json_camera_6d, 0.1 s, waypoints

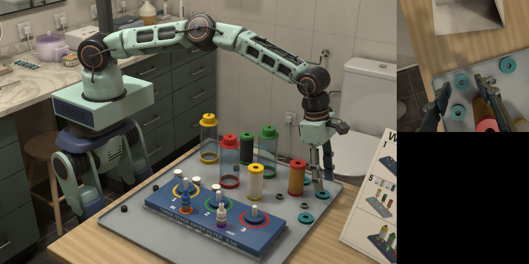R 347 129 1303, 18 92 34, -62 38 -69, 56. Base. Camera 794, -2 -88 -47
{"arm": {"position": [0.347, 0.129, 1.303], "rotation": [0.764, 0.086, -0.640, -0.619, 0.377, -0.689], "gripper": 0.056}, "base": [0.000, 0.000, 0.000]}

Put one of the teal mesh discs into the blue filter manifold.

{"arm": {"position": [0.350, 0.132, 1.309], "rotation": [0.767, 0.086, -0.637, -0.616, 0.379, -0.691], "gripper": 0.056}, "base": [0.000, 0.000, 0.000]}
